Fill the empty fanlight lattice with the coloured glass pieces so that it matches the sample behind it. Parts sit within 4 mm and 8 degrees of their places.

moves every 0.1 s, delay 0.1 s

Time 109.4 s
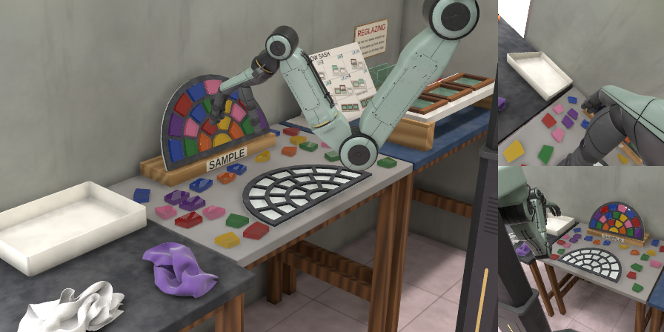C523 R491657692500600500415500553115t519487648i527625649m505626650r484626645e571669678

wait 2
Ri501500500m501500500r500488501
Ri502500500m502500500r500451492
Ri503500500m502500500r502430465
Rm502500500r503440438
Rr504472445
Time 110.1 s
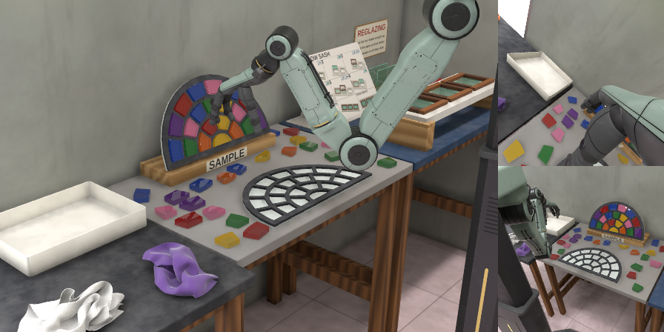C523 R491657692500600500415500553115t519487648i529625649m507626650r483576636e571669678

hold
Rr500500491
Ri500499500
R503500504t500504501i500494501m500496500
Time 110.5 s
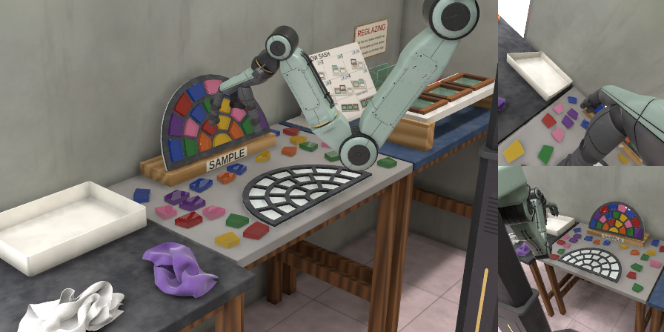C523 R491657692499600500415499553115t519487647i530625649m508626650r487548581e571669678

R507500510t500507501i500491501m500493500
R515503520500501501500t500510501i500489500m500490500
R523507529500503500500t500510500i500489500m500489500
R531510537500503499500t500510500i500490500m500489500
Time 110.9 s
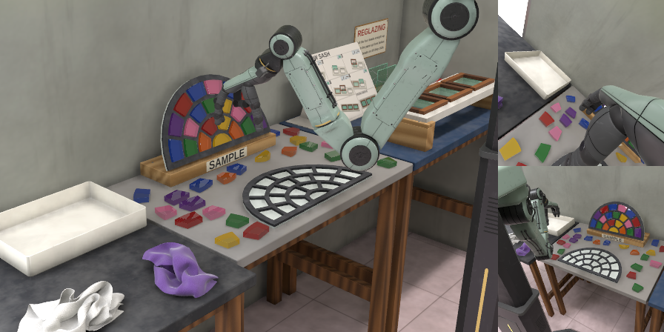C523 R494658697499600500416499553104t520494649i530615650m508619650r487548580e573670680

R537514543500503499500t500510500i500495500m500489500
R539518546500504500500t500505500i500496500m500495500
R540519547500504500500t500505500i500496500m500495500
R541519546500504499500t499500500i501500500m500499500
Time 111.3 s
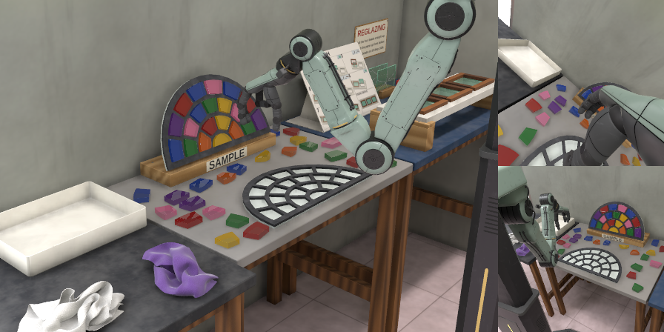C523 R510664715499600500418499558081t520506649i530606650m508606650r487548580e587676686

R542520545501504499500t500509500i500497500m500495500r500500498
R541520543501504500500t500501500i500499500m500499500r500500499
R541520542501504500500t500503500i500498500m500498500
R541520541501504499500t500499500r500500501
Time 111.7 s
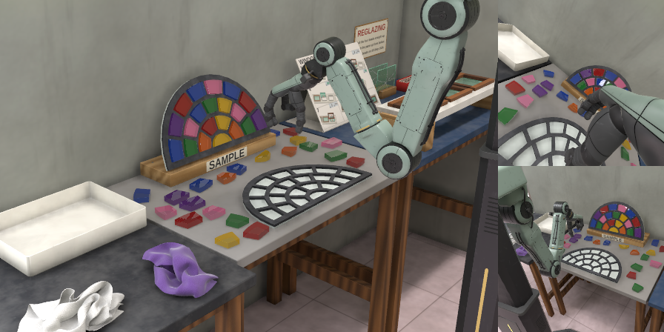C523 R531674737499600499422500563073t520511649i530603650m508603650r487548579e606680687

R541520540501503499500
R541520540501503499500
R542521539501504499500
R542521539501504499500
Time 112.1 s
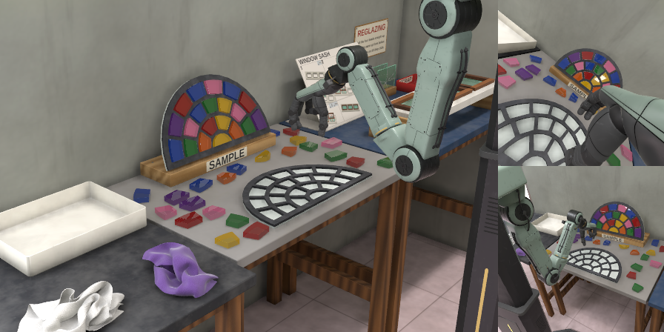C523 R548681752499600500425500566073t519510649i531602650m508602650r487548580e613681685

R544522539501504500500
R545522539501504500500
R546523539501504499500
R546523539500504499500
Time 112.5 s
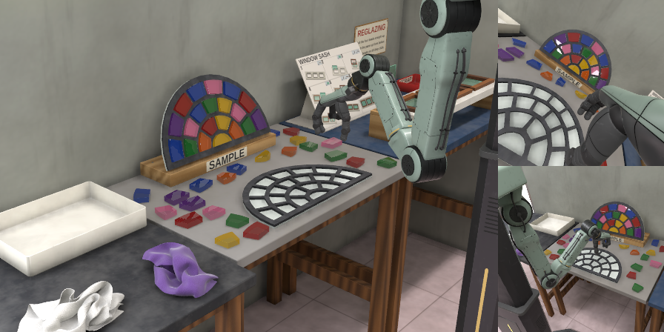C523 R568691769499600500429499570073t520510649i531602650m508602650r487548580e617681684

R547523538500504499500
R547523537501504498500
R548524536501504498500
R548524536501503499500
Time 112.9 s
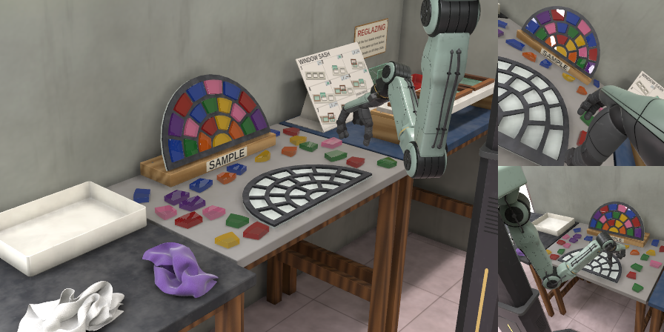C523 R589701786499600499433500574073t520510649i531602650m508602650r487548580e619681689

R548524535501503499500
R545523532501504499500
R537520526501503499500
R527516519501502499500
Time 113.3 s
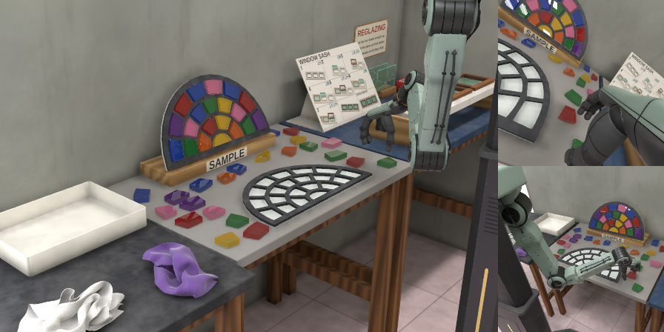C523 R613713802499600500437500578073t519510649i531602650m508602650r487548580e625679700

R517512512
R510509508
R505505504500501499500
R502503502500501499500
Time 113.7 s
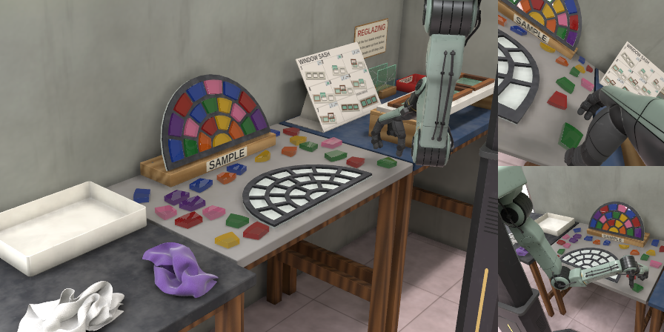C523 R620718806499600500438499579073t520510649i531602650m508602650r487548580e626678703

hold
hold
hold
R500502500
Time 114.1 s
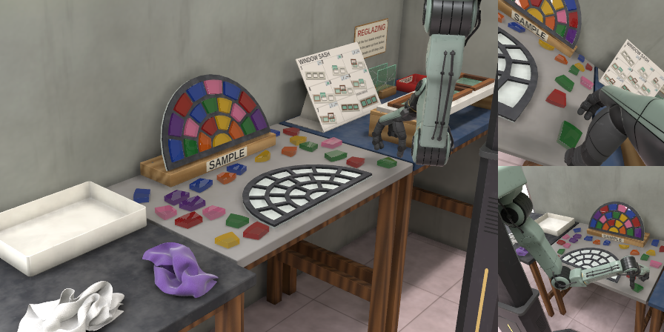C523 R620719807500600500439500579073t520510649i531602650m508602650r487548580e626678703

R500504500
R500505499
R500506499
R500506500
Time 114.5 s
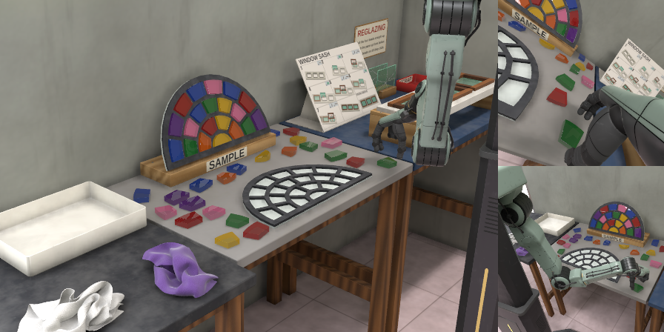C523 R620721806500600500439500579073t520510649i531602650m508602650r487548580e626678703

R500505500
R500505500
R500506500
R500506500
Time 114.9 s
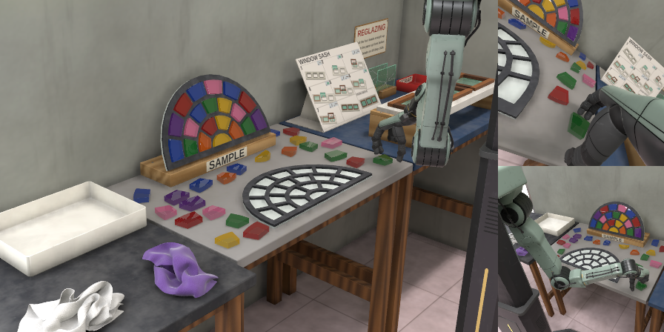C523 R620724807500600500439500579073t520510649i531602650m508602650r487548580e626678702

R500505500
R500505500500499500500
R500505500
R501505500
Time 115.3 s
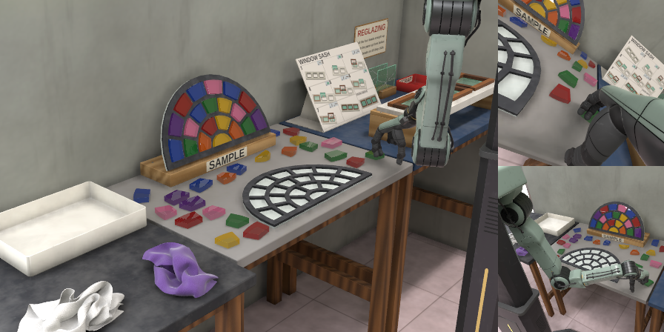C523 R620726807500600500438500579073t520510649i531602650m508602650r487548580e626678702

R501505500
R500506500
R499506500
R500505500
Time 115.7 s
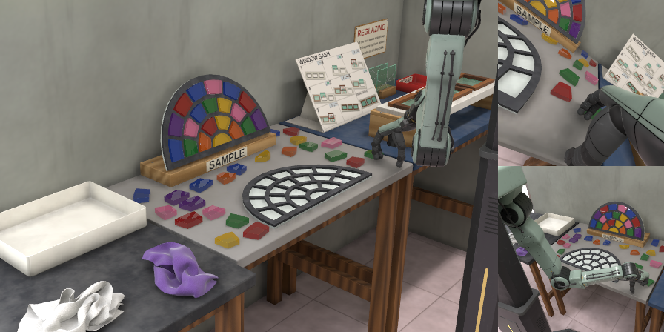C523 R620729807500600500438500579073t520510649i531602650m508602650r487548580e626678702

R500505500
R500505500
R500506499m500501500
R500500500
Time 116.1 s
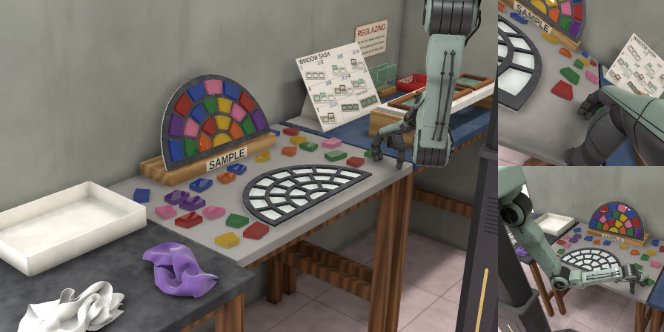C523 R621730807500600501438499578073t520510649i531602650m508602650r487548580e626678702

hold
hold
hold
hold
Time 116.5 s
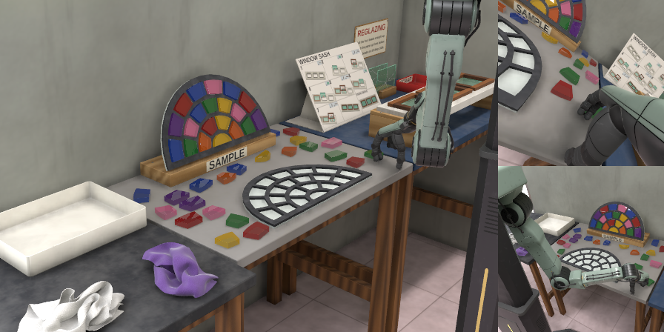C523 R621730807500600500438500578073t520510649i531602650m508602650r487548580e626678702

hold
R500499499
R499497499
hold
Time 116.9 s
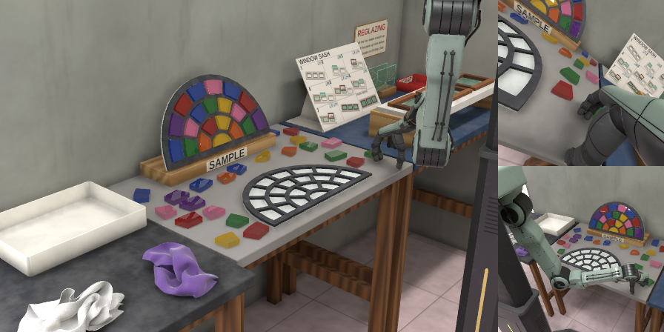C523 R621729807500600500438500579073t520510649i531602650m508603650r487548580e626678702

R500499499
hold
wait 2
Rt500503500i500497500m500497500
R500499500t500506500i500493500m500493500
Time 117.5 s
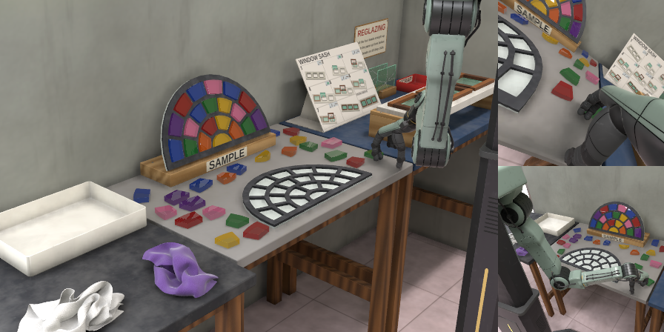C523 R620729806500600500438500579073t520510649i531602650m508603650r487548580e626678702

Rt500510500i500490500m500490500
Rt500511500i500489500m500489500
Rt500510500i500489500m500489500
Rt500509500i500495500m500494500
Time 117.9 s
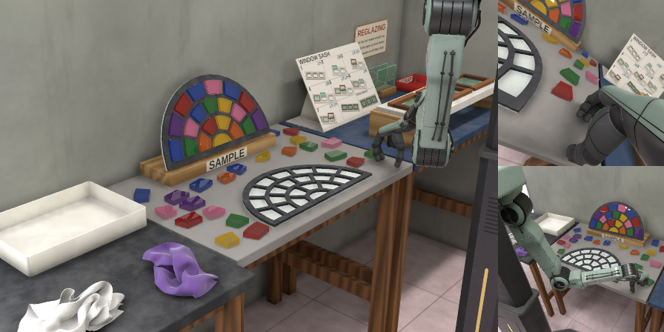C523 R620729806500600500438500579054t520519649i531592650m508593650r487548580e626678702

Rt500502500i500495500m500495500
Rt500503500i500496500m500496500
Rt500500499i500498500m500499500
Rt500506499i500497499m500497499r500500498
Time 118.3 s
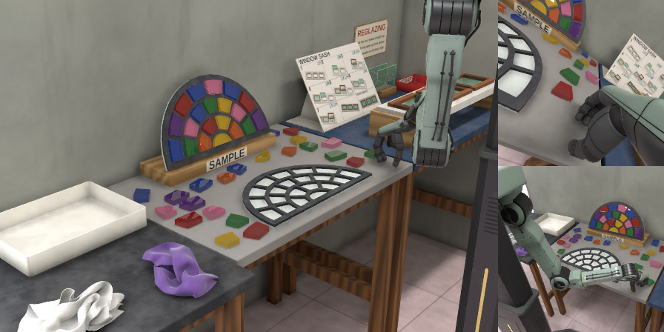C523 R620729806500600500438500579040t520526649i531584650m508585650r487548580e626678702

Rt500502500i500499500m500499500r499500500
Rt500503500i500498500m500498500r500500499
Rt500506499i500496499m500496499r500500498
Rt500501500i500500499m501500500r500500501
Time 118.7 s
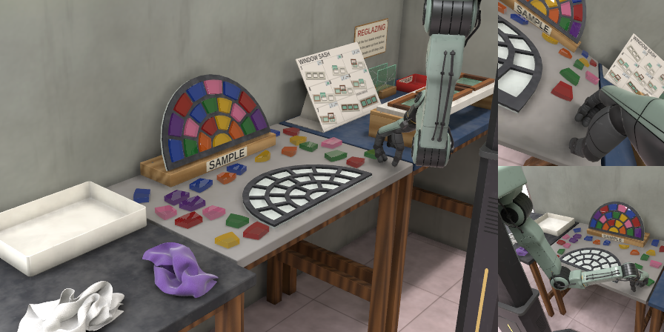C523 R620729806500600500438500579034t520529648i531582650m508583650r486548579e626678702

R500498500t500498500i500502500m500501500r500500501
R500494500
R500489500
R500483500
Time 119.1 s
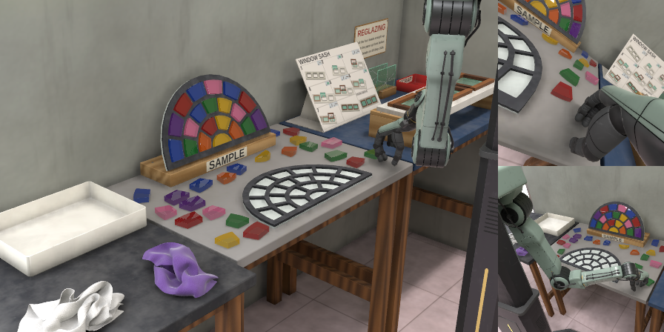C523 R620728806500600500438500579034t520530648i531582649m508582649r486548579e626678702

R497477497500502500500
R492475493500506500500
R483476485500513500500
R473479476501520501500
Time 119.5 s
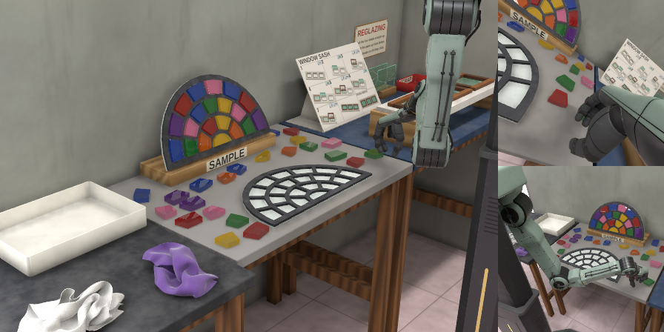C523 R619718805500600500442500581035t520529648i531583650m508582649r487548579e625679700

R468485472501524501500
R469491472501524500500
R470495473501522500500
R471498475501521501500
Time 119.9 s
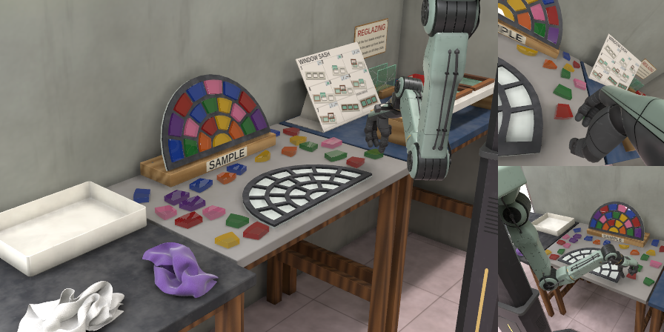C523 R606711794500600502472498596035t520529648i531583650m508583649r487548579e620681684

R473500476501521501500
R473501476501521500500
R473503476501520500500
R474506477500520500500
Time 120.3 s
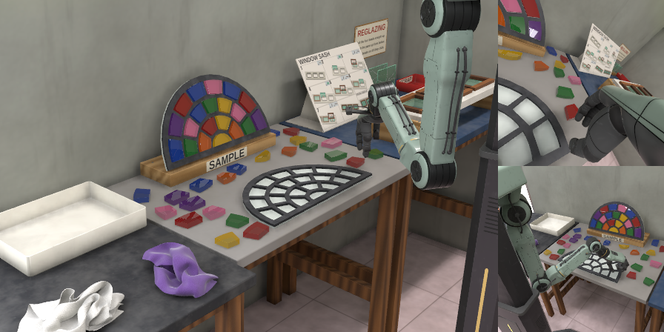C523 R594711783501600504505496600035t520529648i531583650m508583649r487548579e621682673

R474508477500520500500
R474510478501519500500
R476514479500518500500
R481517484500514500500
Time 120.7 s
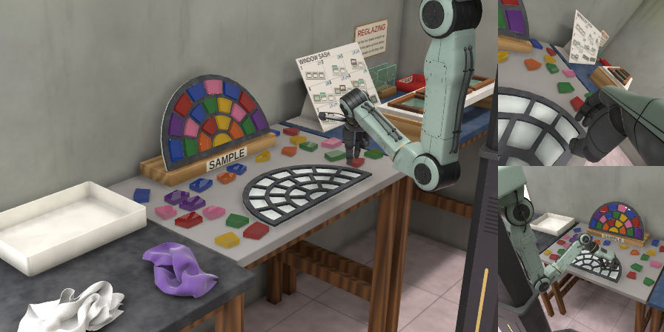C523 R582714773502600506535493594035t520529648i531583650m508583649r487548579e622682672

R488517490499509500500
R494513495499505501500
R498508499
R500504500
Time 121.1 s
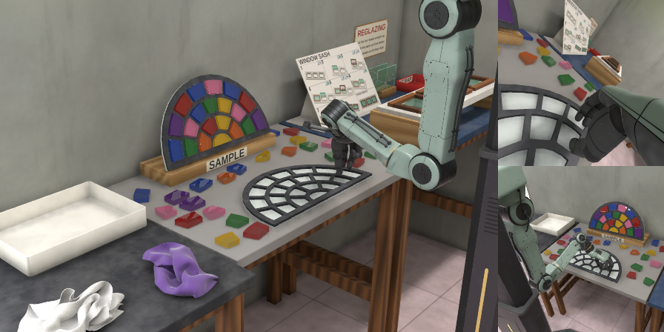C523 R576720768503600506549493587035t520529648i531583650m508583649r487548579e621682675

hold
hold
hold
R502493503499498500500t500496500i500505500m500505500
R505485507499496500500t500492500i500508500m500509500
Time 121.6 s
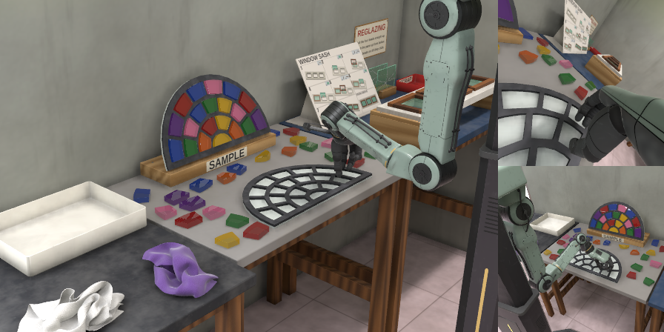C523 R576721768503600505549494587035t520529648i531583650m508583649r487548579e621682675

R510481517500491500500t500489500i500511500m500511500
R515482527499485500500t500489500i500511500m500511500
R519485534499481500500t500489500i500511500m500511500
R522488537500480500500t500491500i500509500m500509500
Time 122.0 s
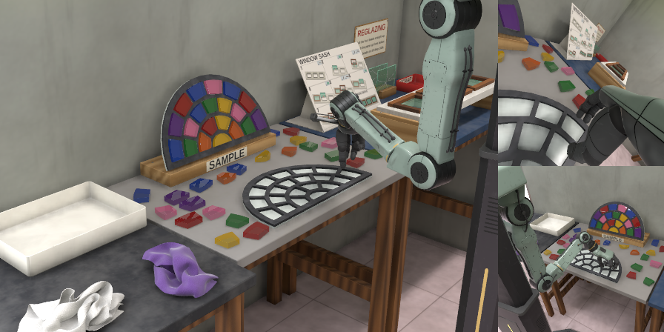C523 R580714775502600504536495593057t520519648i531594650m508594650r487548579e620682676

R522492538500479501500
R522495539500478501500
R523497540500478500500
R524499541500478500500
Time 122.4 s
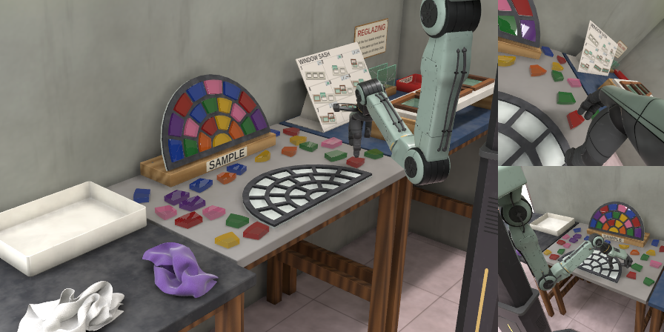C523 R590710792500600503504497600074t520510648i531603650m508603649r487548579e618682682

R524501543499477500500
R525504544499476499500
R526508544500476499500
R524512541500478500500
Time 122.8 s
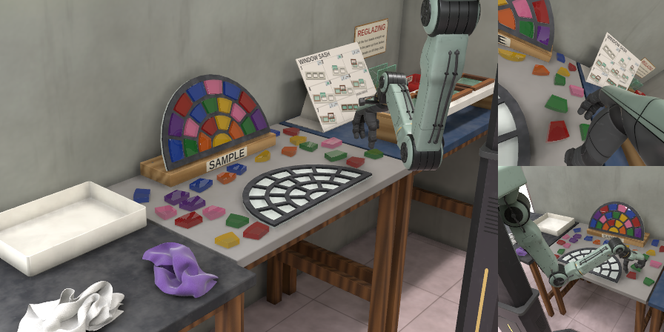C523 R601711810500600501469499595074t520510648i531603650m508603649r487548579e619679701

R520514534500482500500
R514515524500487500500
R507515514500492500500
R503512507500496500500
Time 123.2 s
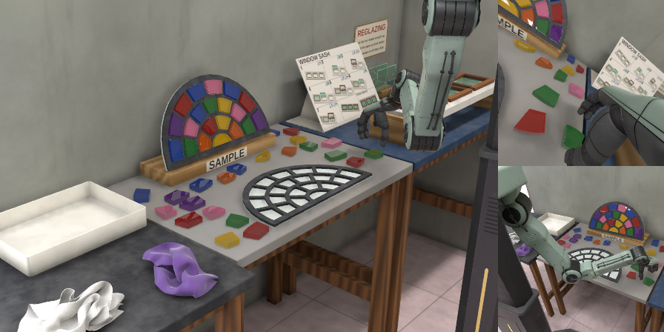C523 R610717825500600500443500582074t520510648i531603650m508603649r487548579e624672718

R501507502
R500504500
hold
hold
